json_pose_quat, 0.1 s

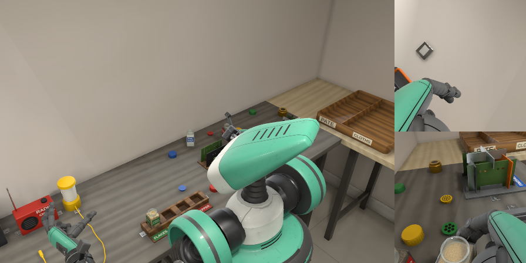R 641 -556 56, 61 -26 -75, -40 -92 0, 41, tips 15 15 124, 24 71 125, 6 71 126, -10 40 66, -22 39 59. L 334 424 392, 76 -65 2, -64 -75 -18, 96, tips 15 12 123, 23 -106 124, 6 -106 125, -10 -40 66, -21 -39 60. Base. Camera -437 571 1130, 65 -51 -56, -62 -79 0
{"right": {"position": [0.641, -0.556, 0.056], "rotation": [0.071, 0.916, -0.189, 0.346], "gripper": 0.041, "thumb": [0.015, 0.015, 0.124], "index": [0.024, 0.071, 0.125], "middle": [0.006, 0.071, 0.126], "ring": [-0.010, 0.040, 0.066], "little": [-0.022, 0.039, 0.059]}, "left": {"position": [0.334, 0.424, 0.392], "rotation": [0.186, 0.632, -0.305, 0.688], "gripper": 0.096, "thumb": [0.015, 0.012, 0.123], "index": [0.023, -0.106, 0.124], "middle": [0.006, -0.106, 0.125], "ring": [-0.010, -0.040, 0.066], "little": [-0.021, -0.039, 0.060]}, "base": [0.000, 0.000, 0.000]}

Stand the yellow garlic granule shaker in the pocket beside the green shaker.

{"right": {"position": [0.641, -0.555, 0.066], "rotation": [0.069, 0.917, -0.183, 0.347], "gripper": 0.024, "thumb": [0.017, 0.046, 0.117], "index": [0.023, 0.059, 0.123], "middle": [0.006, 0.060, 0.122], "ring": [-0.010, 0.040, 0.063], "little": [-0.021, 0.040, 0.057]}, "left": {"position": [0.335, 0.424, 0.392], "middle": [0.005, -0.106, 0.125]}}
